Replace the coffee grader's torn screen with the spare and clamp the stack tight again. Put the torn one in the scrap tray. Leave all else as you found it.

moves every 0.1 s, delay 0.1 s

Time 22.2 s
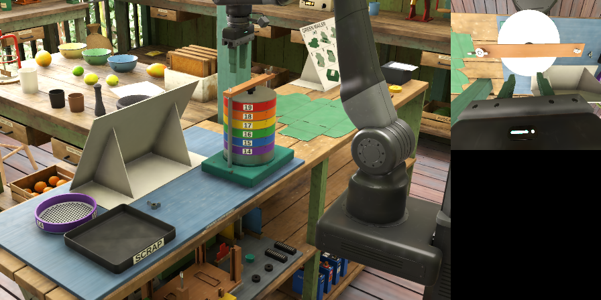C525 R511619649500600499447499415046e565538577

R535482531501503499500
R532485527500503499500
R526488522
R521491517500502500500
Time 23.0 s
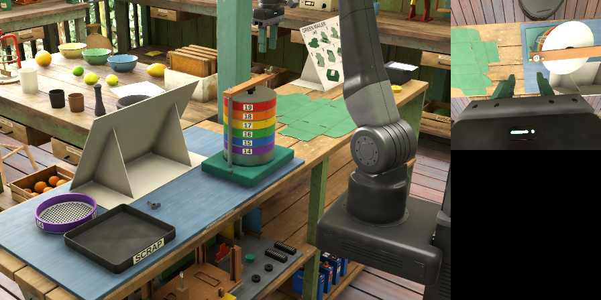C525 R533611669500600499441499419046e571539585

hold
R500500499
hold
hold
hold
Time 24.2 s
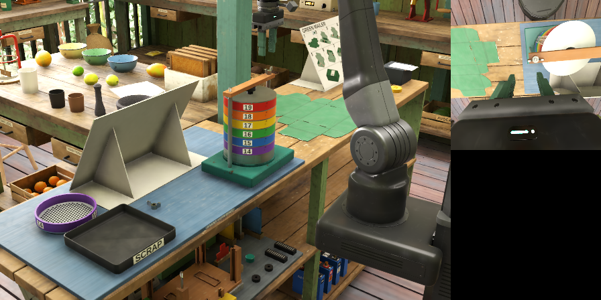C525 R532613668500600500441500419046e571539585

R501516498
R500520498
R500521498
R500518499
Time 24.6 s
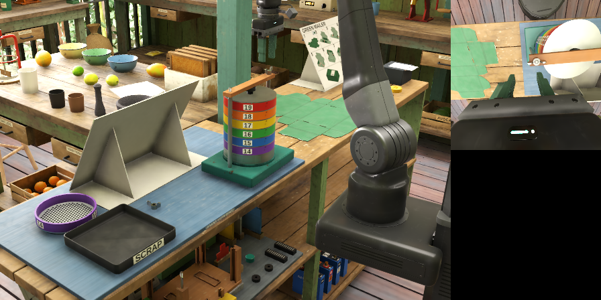C525 R532619668500600499441500419046e570539586

R500514497
R499507489
R500501481
R507498478
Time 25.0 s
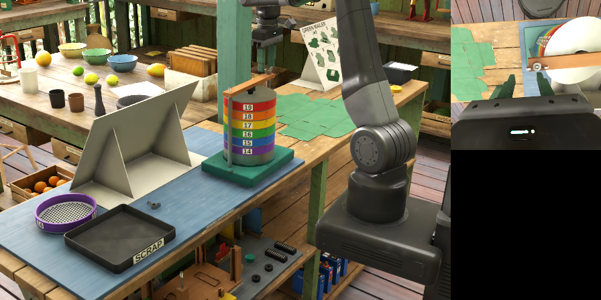C525 R532626666500600499441499419046e569540586

R516498480
R522499487
R524499495
R520499506
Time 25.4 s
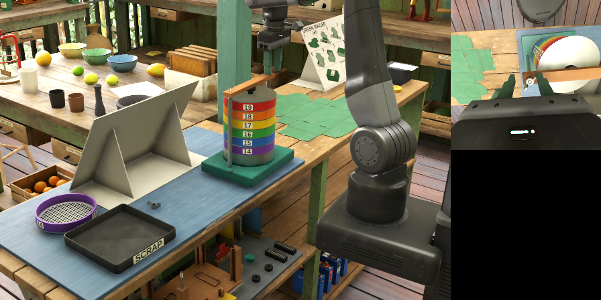C525 R538625658500600500441500419046e574536579

R514499514
R504499519
R494499521
R484499518
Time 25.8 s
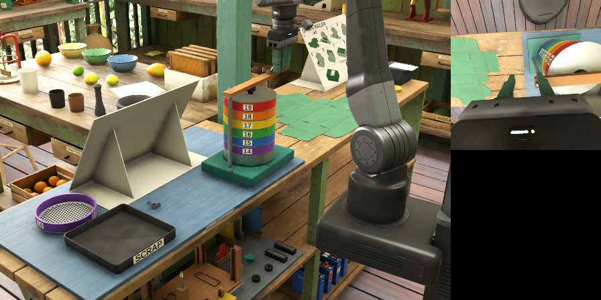C525 R543625664500600499441499419046e575537582

R478500512501500500500
R476500502
R479499492
R488498484
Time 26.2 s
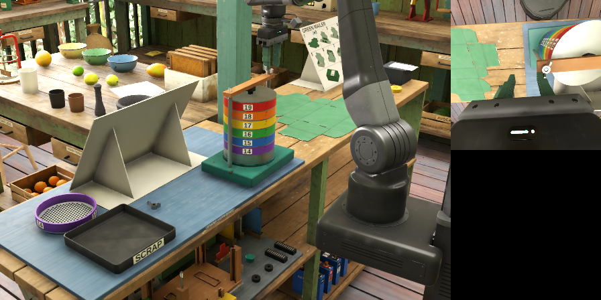C525 R535625669500600500441500419046e570540587

R497499478
R507499476
R516498478
R523498486
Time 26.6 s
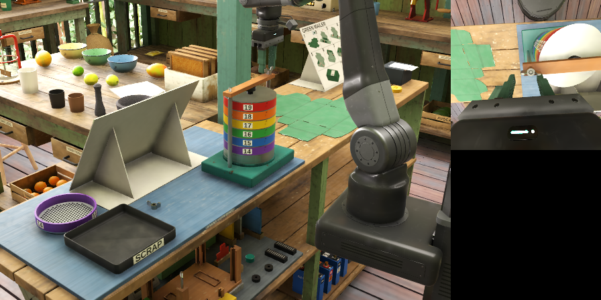C525 R533625662500600501441500419046e571538582

R525499495
R520499506
R514500514
R504500520
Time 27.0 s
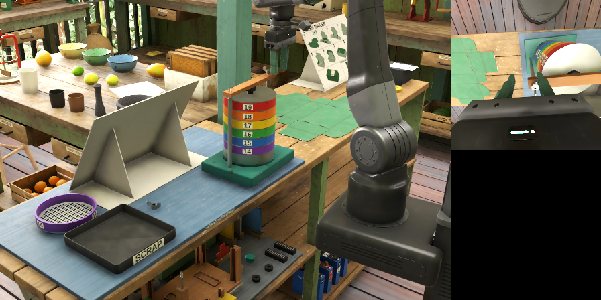C525 R542625659499600500441500419047e576536579

R494499522
R484499518
R478499511
R476499502
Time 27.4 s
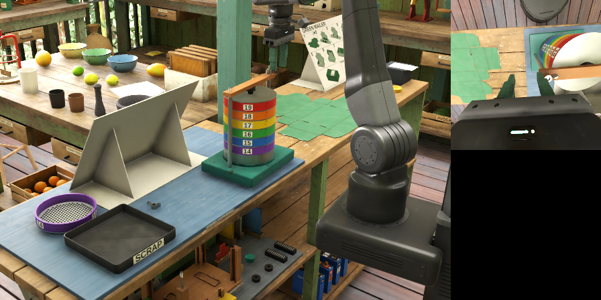C525 R540625668500600500441500419046e573539586

R479499492
R488499483
R496499478
R507499476
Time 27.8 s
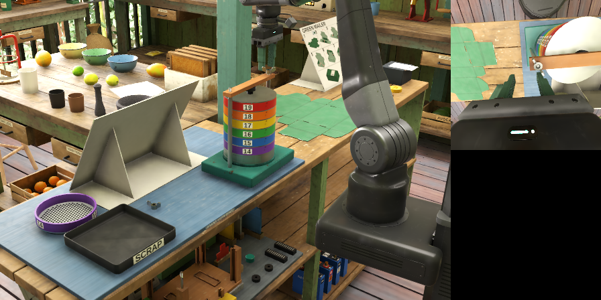C525 R532625666500600500441500419046e569539586

R517499478
R523499486
R525499495
R520499507
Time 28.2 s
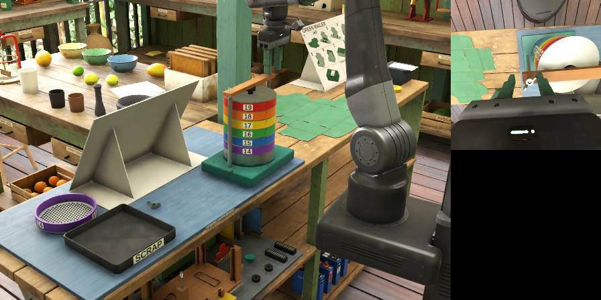C525 R538625658500600500441500419046e575536579

R514499515
R503499520
R493499521
R484499518
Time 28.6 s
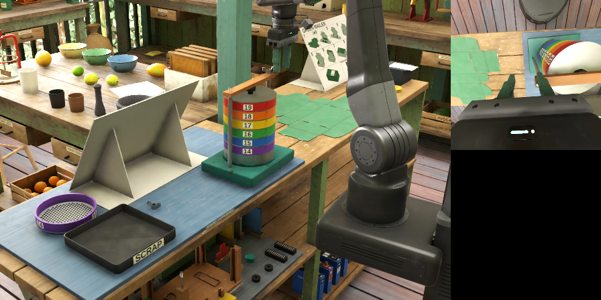C525 R543624664500600500441500419046e575537582

R478499512
R476500502
R479499492
R488499483
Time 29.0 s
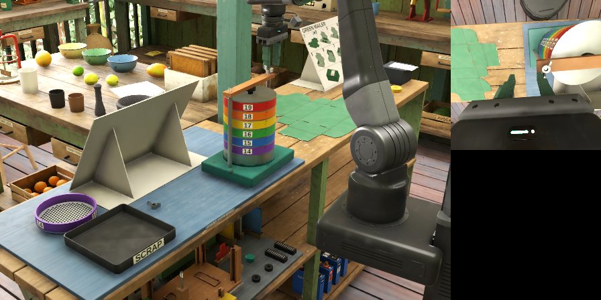C525 R535624669500600500441500419046e570540587

R497499477
R508499476
R517498479
R523498487
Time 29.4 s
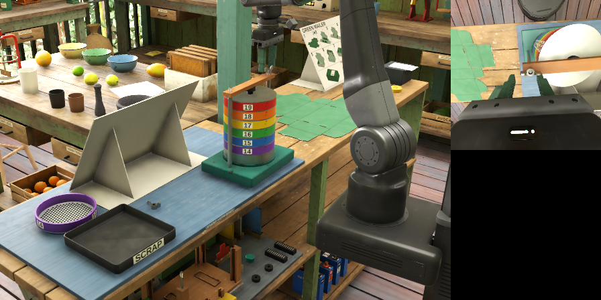C525 R533625662500600500441500419046e572538582

R525499495
R520499506
R513499514
R503499520
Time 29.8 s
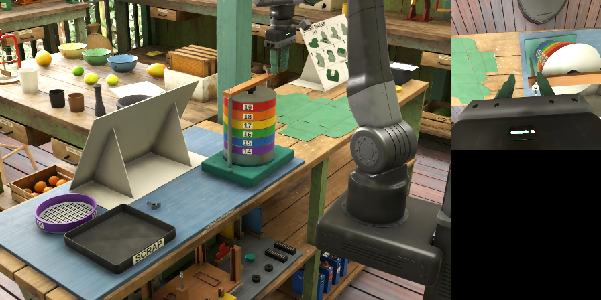C525 R542624660499600500441500419047e576536579

R494499522
R484500518
R478500511
R476499501
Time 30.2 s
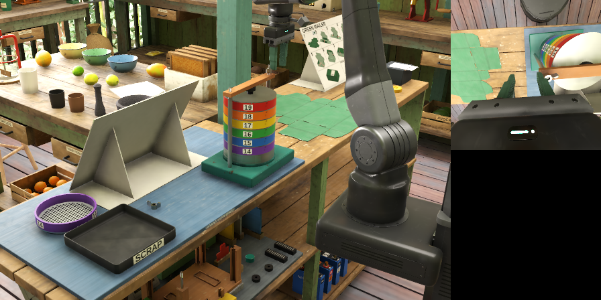C525 R540624668500600500441500419046e573539586

R479499492
R488499483
R497499477
R508499476
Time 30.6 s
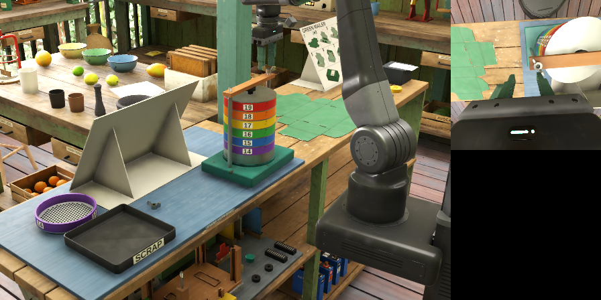C525 R532624666500600500441500419046e569539585

R517498479
R522498489
R519499499
R504500500
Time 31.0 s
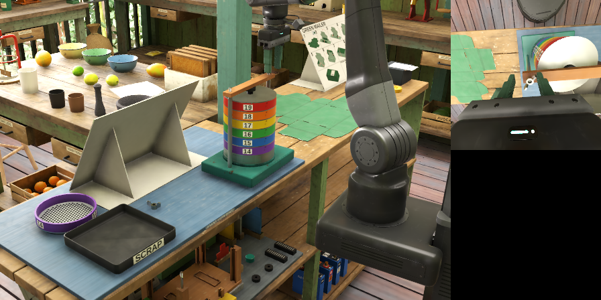C525 R538624659500600501441500419046e575536579

R489500496
R484500495
R486500497
R492500499
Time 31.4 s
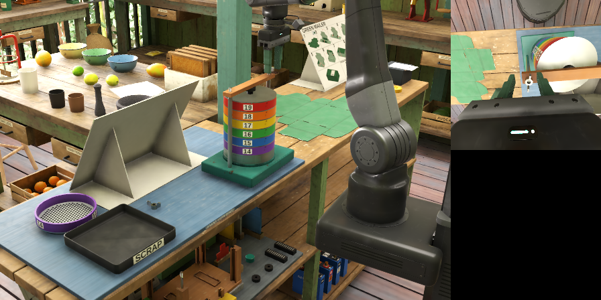C525 R535624658500600500441500419046e574536579

hold
hold
hold
R500499499500500500460
R500499499500500500460
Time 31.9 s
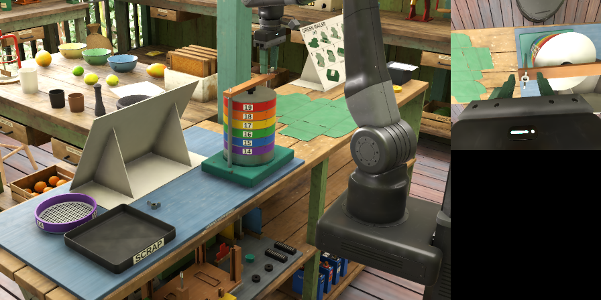C525 R533624658500600500441500419046e573537579

R501499499500500500460
R501499499500500500462
hold
hold
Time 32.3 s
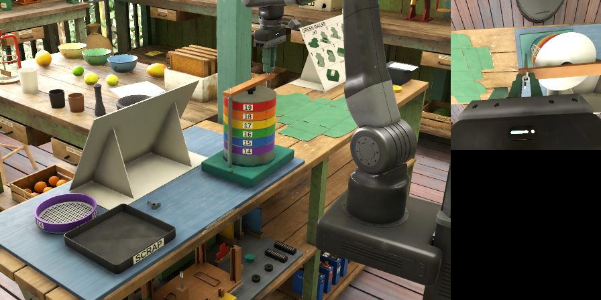C525 R533624658500600500441500419016e573537579

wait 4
R500496498
R500491498
R500486498
R500483496
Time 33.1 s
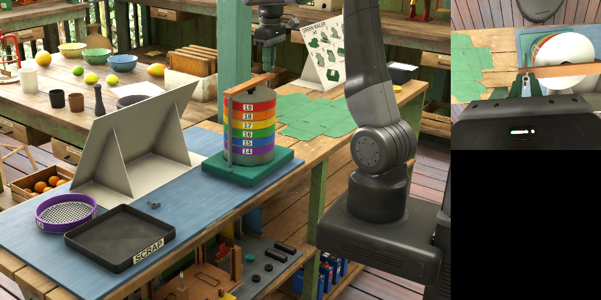C525 R533622658500600500441500419016e573536579

R498485486500499500500
R495490474
R492497463500498500500
R490503456500497500500
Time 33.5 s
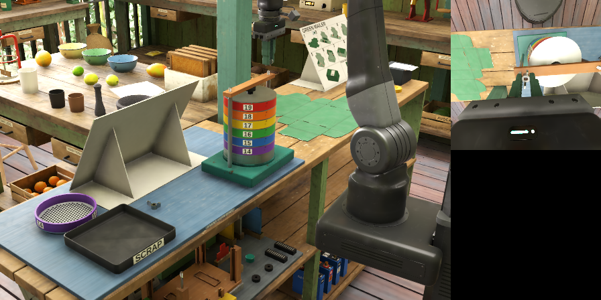C525 R532617653500600500442500419016e575535574

R488509452500496500500
R487514450500497500500
R487517449499497500500
R487520450499497501500
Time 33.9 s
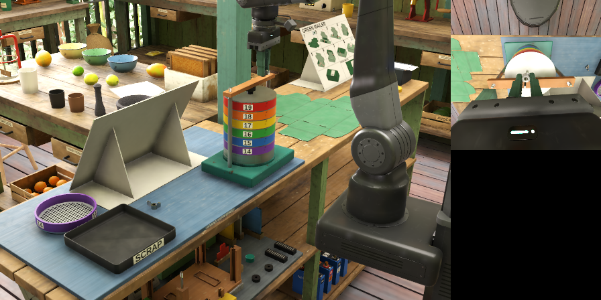C525 R527621632500600501446501416016e580532563

R486523453500497501500
R485525455500496500500
R483528456499496500500
R482530458499497500500
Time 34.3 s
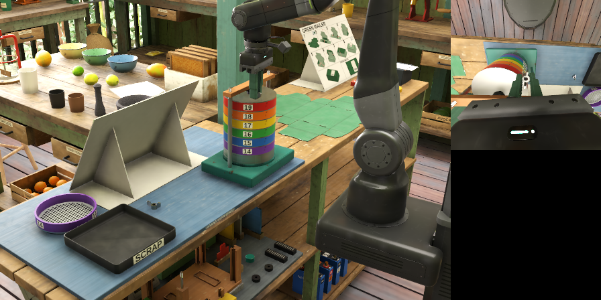C525 R520631611500600501450501413016e583531556

R481532461499497501500
R480533463500497501500
R479534465500497500500
R478535467499497500500
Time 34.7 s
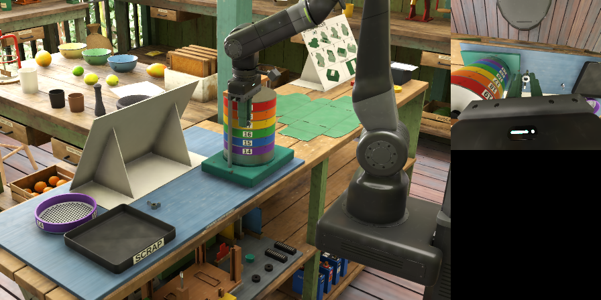C525 R512645593500600501455501411016e576532555

R477536469499497501500
R477536470500497501500
R477535471500496501500
R476535472499496501500
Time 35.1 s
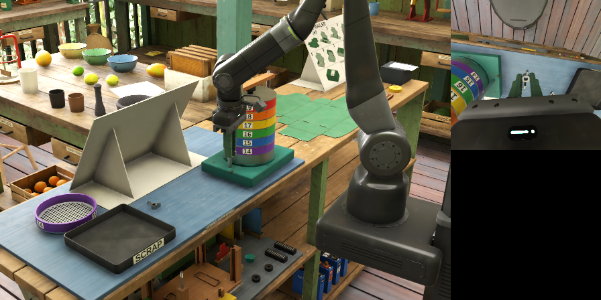C525 R502661579500600501459501409016e561536554

R476534474499497500500
R478534477500497500500
R481532479500497501500
R483529482499497501500
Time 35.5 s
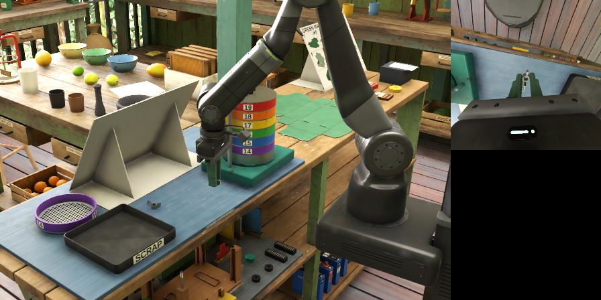C525 R492677567501600501464501407016e543543550

R486526486
R490524489500498501500
R495520494
R499516499
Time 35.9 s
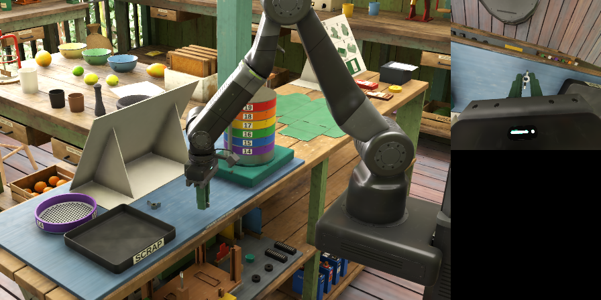C525 R485689560500600500467500405016e531551546

R501512501
R502507500
R502504500
hold
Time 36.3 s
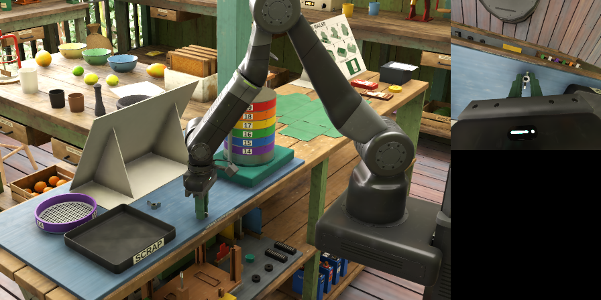C525 R484695560500600500468500405016e527555545

R501500501
hold
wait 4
R502499501
R502500502
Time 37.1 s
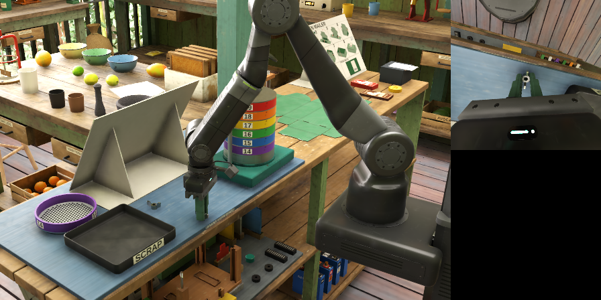C525 R484695560500600500468500405016e526555546

hold
hold
R501499500
R501499500500500500523
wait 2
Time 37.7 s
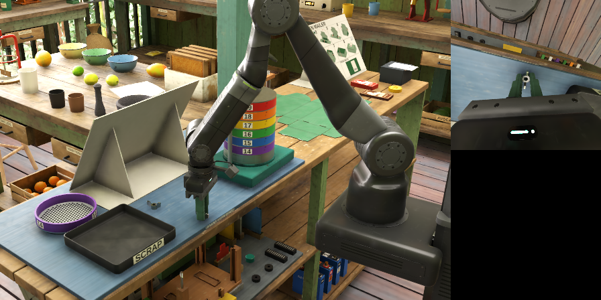C525 R485696560500600500468500405016e526555546

hold
hold
hold
R501494500
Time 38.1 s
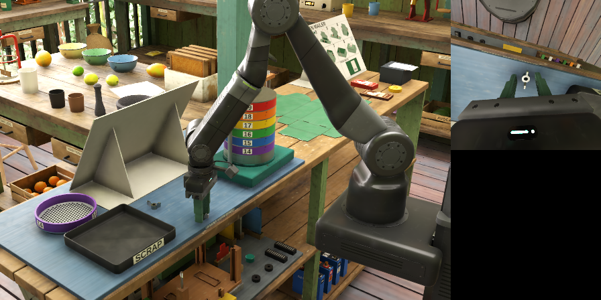C525 R485696560500600500468500405039e526555546

R502489500
R502484500
R502482501500501500500
R503478505500504500500
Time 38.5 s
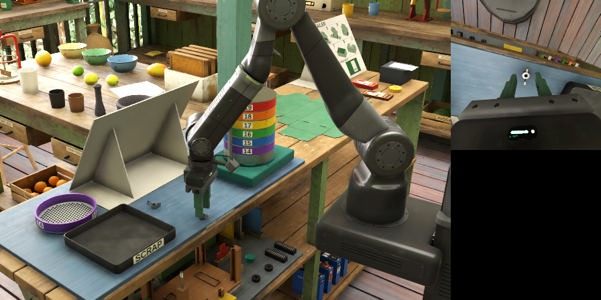C525 R485690560500600500468500405039e529553546

R505476511500508500503
R508474515500513500500
R510472518500517500500
R510471521500518500500
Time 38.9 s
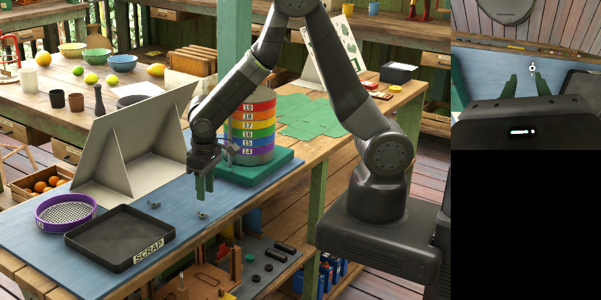C525 R487680565500600500453500412039e538547548

R511471522500518500500
R511470523500519500500
R511469524500519500500
R510469525500518500500
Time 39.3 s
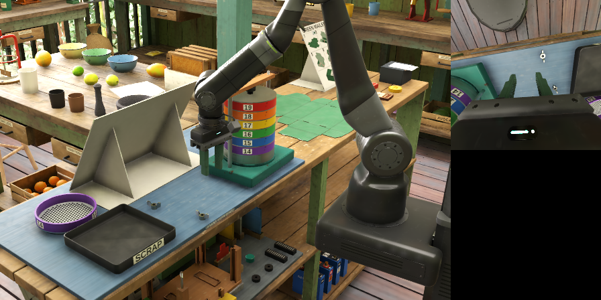C525 R491666575500600500430500429042e549540553

R510470525500518499500
R509470524500519499500
R508469523501519500500
R508468523501518500500
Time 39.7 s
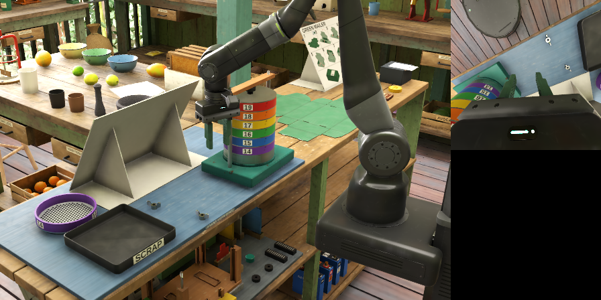C525 R495653586500600500412500452042e559536556

R508469523500518500500
R507469524500518500500
R507468524500518500500
R508468524500518500500
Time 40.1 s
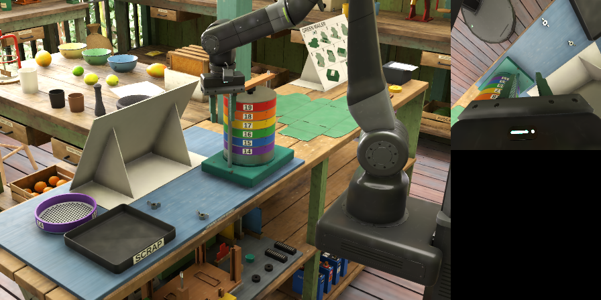C525 R498639597500600500402500478042e568534558

R508469524500519499500
R509470525500519499500
R509472526501518500500
R511473526501518500500
